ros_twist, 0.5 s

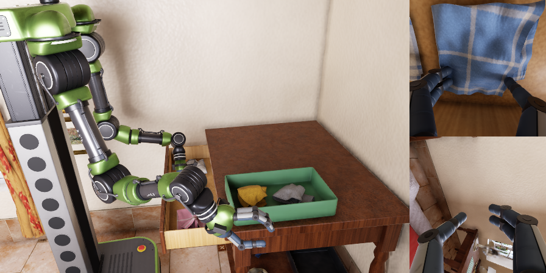R 580 -611 964, 90 -28 -32, 34 2 94, 40, tips 0 -29 146, 12 28 146, -12 28 147. L 418 133 636, 4 0 -100, -8 -100 0, 94, tips 0 57 145, 12 -54 147, -12 -53 146. Base. Camera 363 -1187 1542, 12 89 -43, 99 -16 -5

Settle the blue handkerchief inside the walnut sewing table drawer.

right_twist: {linear: {x: 0.000, y: 0.000, z: 0.000}, angular: {x: 0.00, y: 0.00, z: 0.00}}
right_gripper: {position: 0.040}
right_thumb: {thumb_x: 0.000, thumb_y: 0.000, thumb_z: 0.000}
right_index: {index_x: 0.000, index_y: 0.000, index_z: 0.000}
right_middle: {middle_x: 0.000, middle_y: 0.000, middle_z: 0.000}
left_twist: {linear: {x: 0.000, y: 0.001, z: 0.056}, angular: {x: -0.01, y: 0.00, z: 0.01}}
left_gripper: {position: 0.087}
left_thumb: {thumb_x: 0.000, thumb_y: -0.017, thumb_z: 0.001}
left_index: {index_x: 0.000, index_y: 0.011, index_z: 0.001}
left_middle: {middle_x: 0.000, middle_y: 0.013, middle_z: 0.001}
cmd_vel: {linear: {x: 0.000, y: 0.000}, angular: {z: 0.000}}
